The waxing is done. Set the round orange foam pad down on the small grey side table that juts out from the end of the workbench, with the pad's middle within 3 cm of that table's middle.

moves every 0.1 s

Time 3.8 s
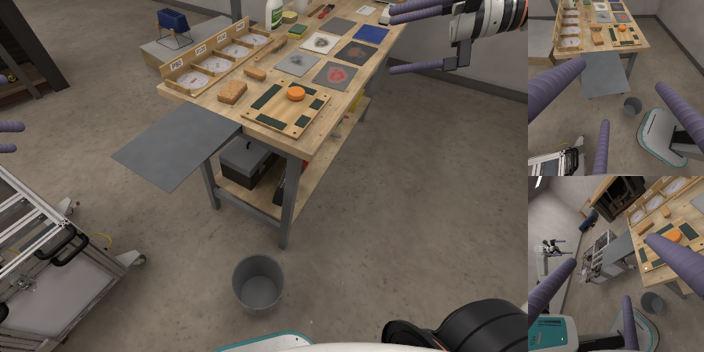C552 R562558384411535529529497596116e646569277 L397569333563552558576474441116e349575206

R500499499 L500499499
R495504505502501496500
R486512515506501490500
R479518522508502486500
R477519524508502485500
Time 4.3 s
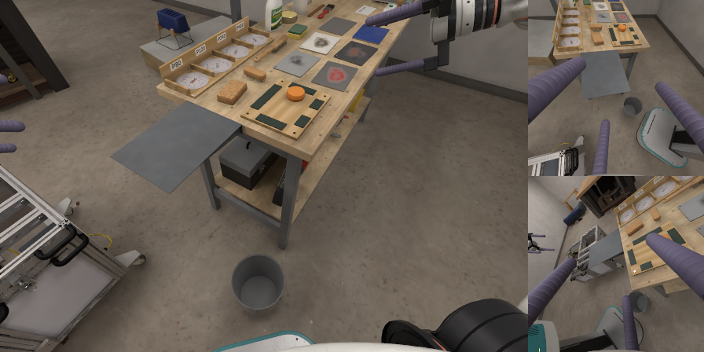C552 R556564392417545534529484594116e644564282 L397569333563552558576474441116e349575206

R478519524509502485500
R479520525509503484497
R480521525509503484500
R480520525510503484494
R480521526510503484500
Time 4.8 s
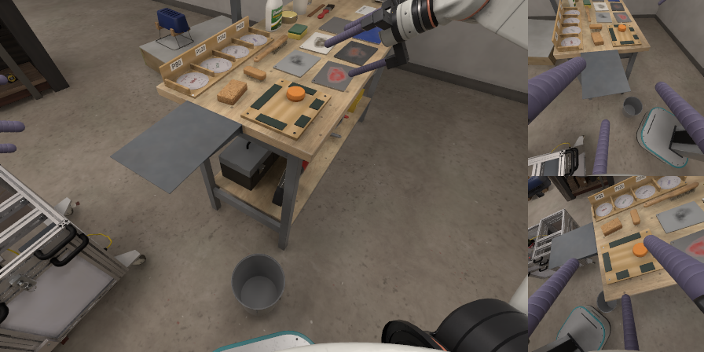C552 R544576406435561545524460588109e636551292 L397569333563552558576474441116e349575206

R481521525509503484497
R482522525509503484500
R483522525510503484497
R484523525510503484500
R485523525509503485497
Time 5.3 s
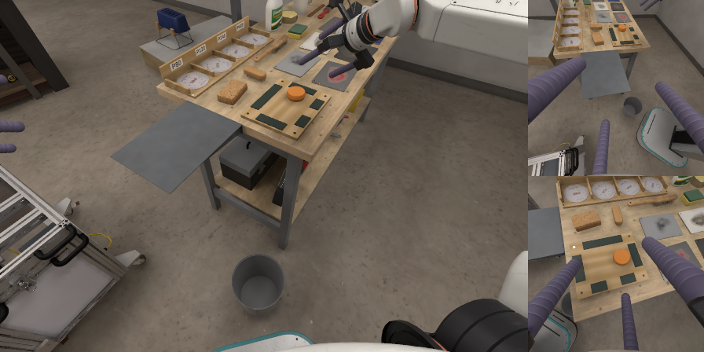C552 R534589421457569559513440579100e623539304 L397569333563552558576474441116e349575205

R486524525509503485500
R488525525510503484500
R490526524510503484500
R492527522509503484500
R495526520509503486500
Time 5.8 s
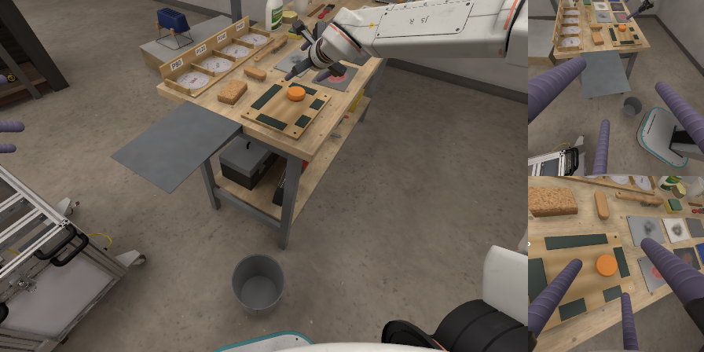C552 R528604434480567571496427568100e603530316 L397569332563552558576474441116e349576205

R497523517508502488500
R499516510505501492500
R501505504503501496500
hold
hold
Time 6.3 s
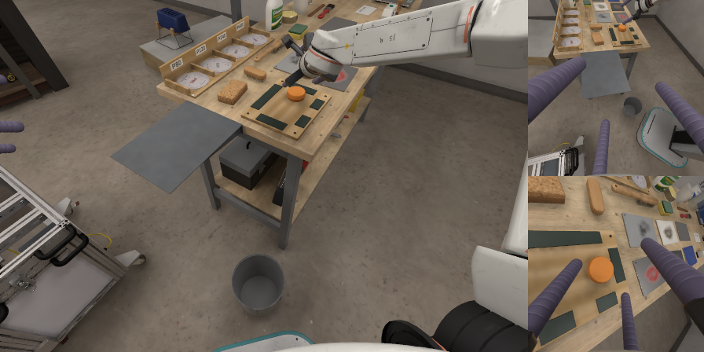C552 R527610438488564576489423563100e594530321 L397569332563552558576474441116e349576205

hold
R501500499
R501502500
R500510504
R500517508500500501500
R499522510
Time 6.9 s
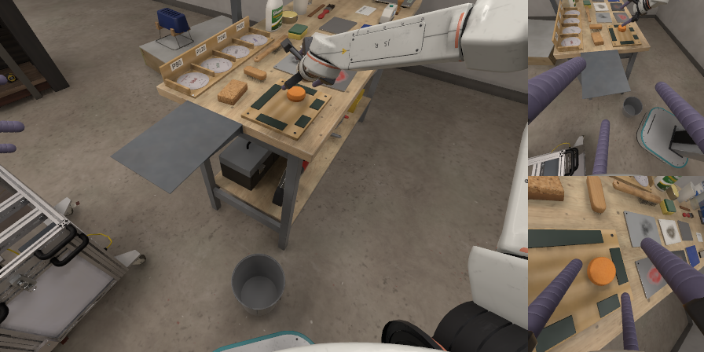C552 R527614440488564576490423563100e593532323 L397569332563552558576474441116e349576205

R499522511
R499519510
R500515508
R500511505500500500500
R501509503
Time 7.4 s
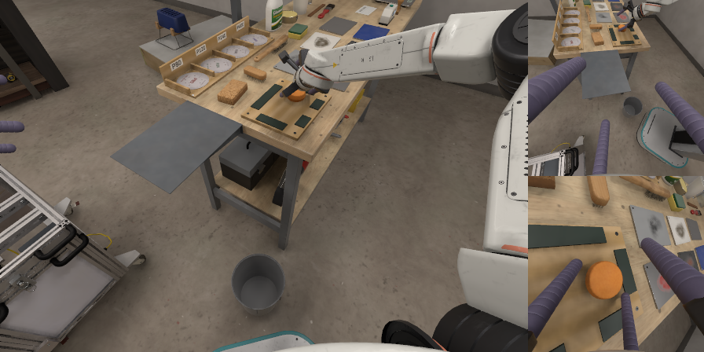C552 R526624445488564576490423563100e589539328 L397569332563552558576474441116e349576205

hold
hold
R501499499
R501499499500500500465
hold
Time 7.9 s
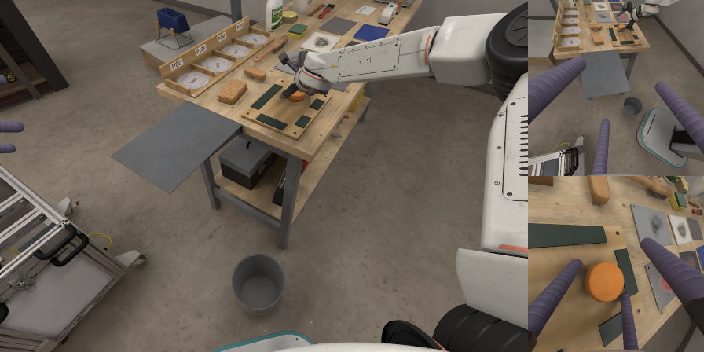C552 R526625446488564576490423563095e588540328 L397569332563552558576474441116e349576205

hold
hold
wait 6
R502499498
hold
hold
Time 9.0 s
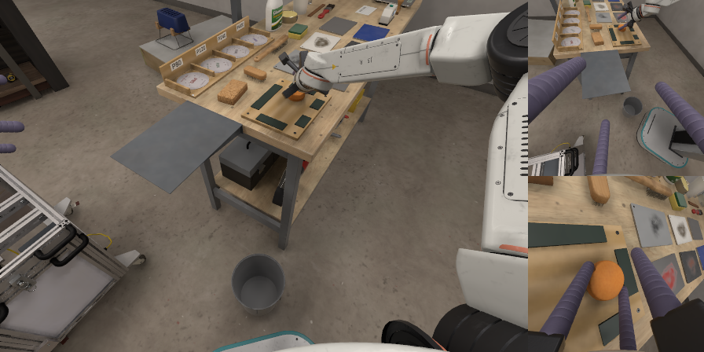C552 R526625446488564576490423563065e589540328 L397569332563552558576474441116e349576205

R501499499
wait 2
R500489498
R499474497
R496467495
R493469494
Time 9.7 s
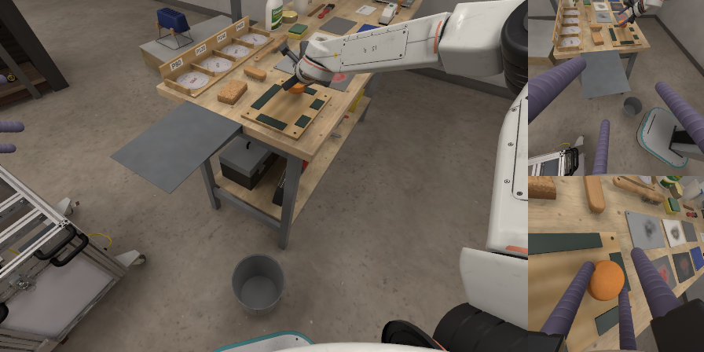C552 R525617445488564576490423563065e589535326 L397569332563552558576474441116e349576205

R493479495
R497491498
hold
hold
hold
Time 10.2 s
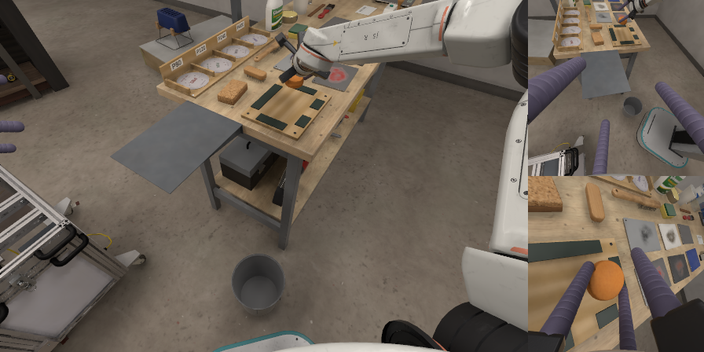C552 R523611444488564576490423564065e588532324 L397569332563552558576474441116e349576205

R498498497
R485495490500497500500
R470492482500494500500
R459491477500493500500
R453492474500492501500
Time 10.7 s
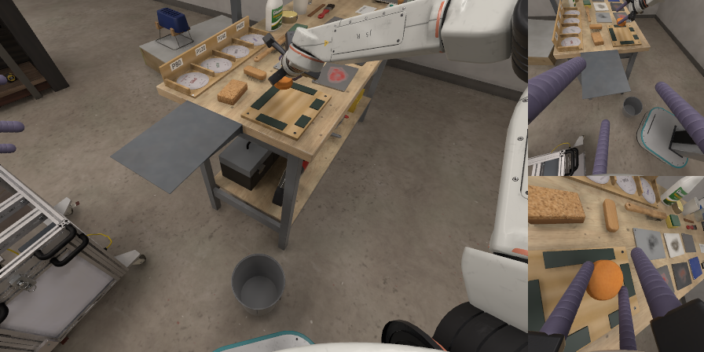C552 R511609437482564575485423563065e585529324 L397569332563552558576474441116e349576205

R452494473500491500500
R452496473500491500500
R452496473500491500500 L502499499
R452497473500491500500
R452498472500491501500
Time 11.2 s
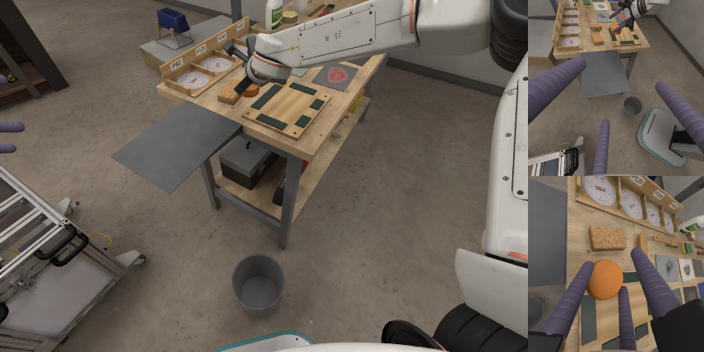C552 R484607423470564571475423559065e576525324 L397569332563552558576474441116e349576205

R452500472500491501500
R452501473500491500500
R452503473500491500500
R453505472500491500500
R453507473500491501500
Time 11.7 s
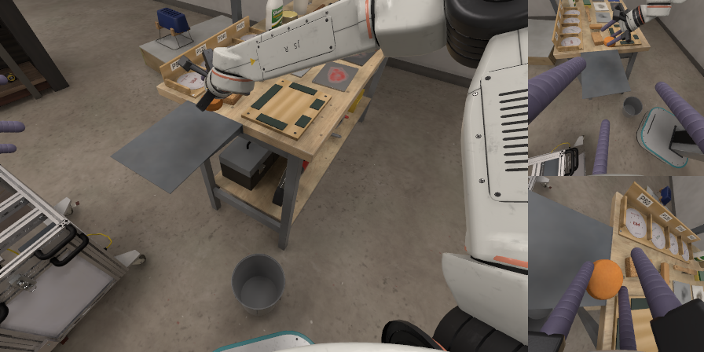C552 R457609408459564565465424554065e563525326 L397569332563552558576474441116e350576205

R454511474500491501500
R457515475500492500500
R465519479500494500500
R473523483500495501500
R483525490
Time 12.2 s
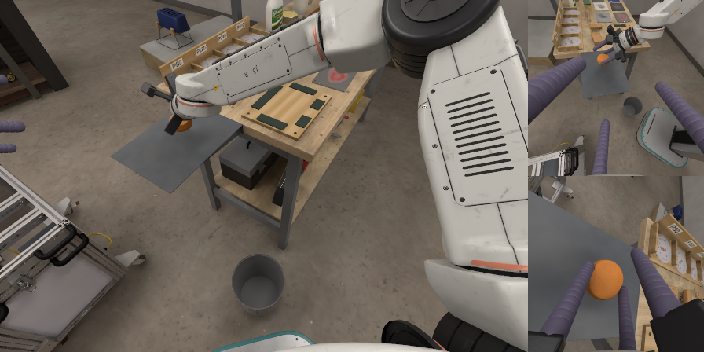C552 R435618396451565558458424549065e549531329 L397569332563552558576474441116e350576205

R492524494
R498520497
R501514499
R502507499
hold
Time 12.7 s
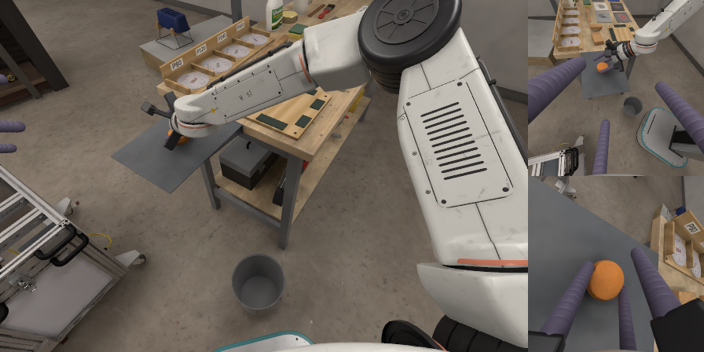C552 R433628395450564558458423549065e546538332 L397569332563552558576474441116e350576205

hold
hold
hold
R501499500500500500526
hold
R501498499
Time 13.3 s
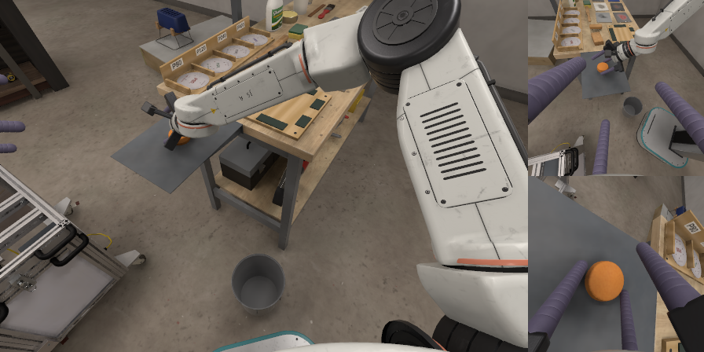C552 R433628395450564558458423549085e546538332 L397569332563552558576474441116e350576205

hold
R501496498
R504486496
R507472493500500500512
R511463488
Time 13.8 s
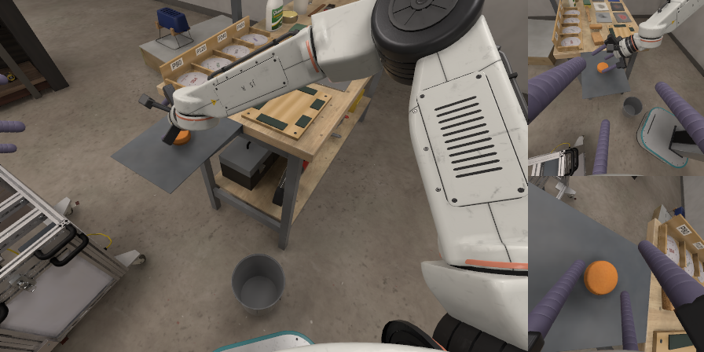C552 R435620393450564558458423549092e548533330 L397569332563552558576474441116e350576205

R514459483500500500524
R515459481
R515461481
R515466483
R513472485
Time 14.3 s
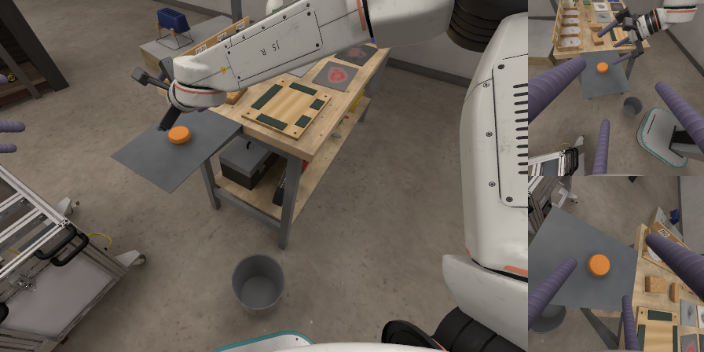C552 R442600384450564558459423549115e559518322 L397569332563552558576474441116e350576206

R508483491
hold
R501500499
hold
hold
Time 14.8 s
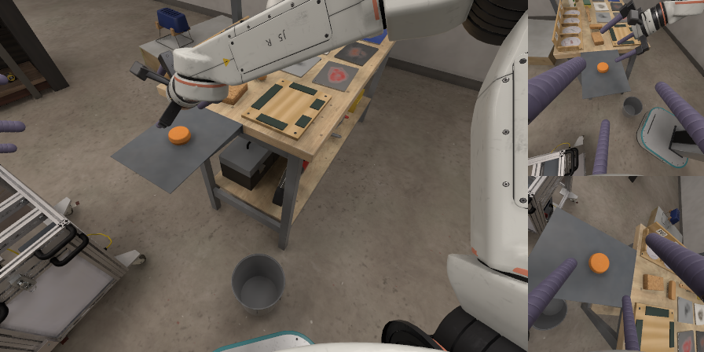C552 R443597382450564558458423549115e561516319 L397570333563552558576474441116e350575205

hold
hold
hold
hold
hold
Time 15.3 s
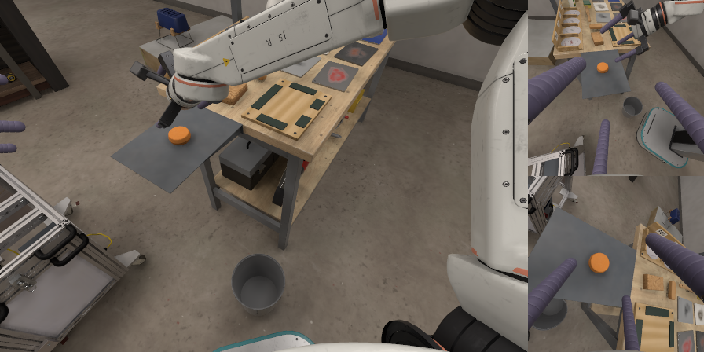C552 R443597382450564558458423549115e561516319 L397569332563552558576474441116e350575205

hold
hold
hold
hold
hold
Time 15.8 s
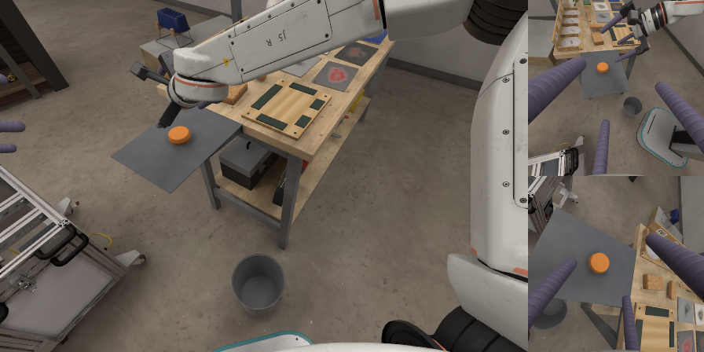C552 R443597382450564558458423549115e561516319 L397569332563552558576474441116e350575205

done
